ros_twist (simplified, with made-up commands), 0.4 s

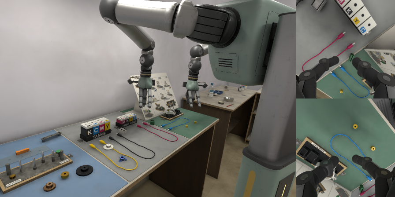R 423 -91 127, 1 1 -100, -92 38 0, 24, tips 0 -22 145, 23 102 129, 0 20 147, -23 95 136. L 464 218 145, 1 0 -100, 90 -43 1, 23, tips 0 21 145, 23 -103 129, 0 -20 147, -23 -102 129. Base. Camera -362 702 427, 82 -51 -26, -51 -86 7

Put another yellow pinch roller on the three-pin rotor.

right_twist: {linear: {x: -0.110, y: -0.062, z: -0.123}, angular: {x: -0.02, y: -0.03, z: 0.79}}
right_gripper: {position: 0.024}
right_thumb: {thumb_x: 0.000, thumb_y: 0.000, thumb_z: 0.000}
right_index: {index_x: 0.000, index_y: 0.000, index_z: 0.000}
right_middle: {middle_x: 0.000, middle_y: 0.000, middle_z: 0.000}
right_ring: {ring_x: 0.000, ring_y: 0.005, ring_z: -0.004}
left_twist: {linear: {x: 0.000, y: -0.001, z: 0.000}, angular: {x: 0.00, y: 0.00, z: 0.00}}
left_gripper: {position: 0.024}
left_thumb: {thumb_x: 0.000, thumb_y: 0.000, thumb_z: 0.000}
left_index: {index_x: 0.000, index_y: 0.000, index_z: 0.000}
left_middle: {middle_x: 0.000, middle_y: 0.000, middle_z: 0.000}
left_ring: {ring_x: 0.000, ring_y: 0.000, ring_z: 0.000}
cmd_vel: {linear: {x: 0.000, y: 0.000}, angular: {z: 0.000}}
